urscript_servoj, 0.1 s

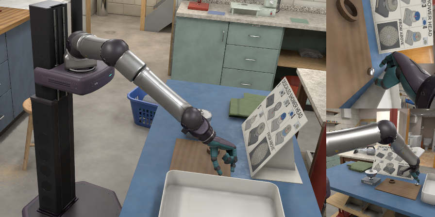R joints 36 78 38 56 -3 17 -97, 783 -168 885, 40 -32 -86, 63 77 0, 23, tips 15 20 124, 15 74 125, 7 43 74, -10 40 66, -22 39 60. Torso joints 763. Base. Camera 984 -1379 1701, -32 84 -44, 92 39 7
servoj([0.6303, 1.3573, 0.6699, 0.9773, -0.0513, 0.2992, -1.6849])
rq_move(193)
set_thumb([0.015, 0.020, 0.124])
set_index([0.015, 0.074, 0.125])
set_middle([0.007, 0.043, 0.074])
set_ring([-0.010, 0.040, 0.066])
set_little([-0.022, 0.039, 0.060])
set_torso([0.763])
set_base([0.000, 0.000, 0.0000])

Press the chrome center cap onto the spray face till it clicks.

servoj([0.6296, 1.3554, 0.6690, 0.9814, -0.0509, 0.2962, -1.6835])
set_little([-0.021, 0.039, 0.060])
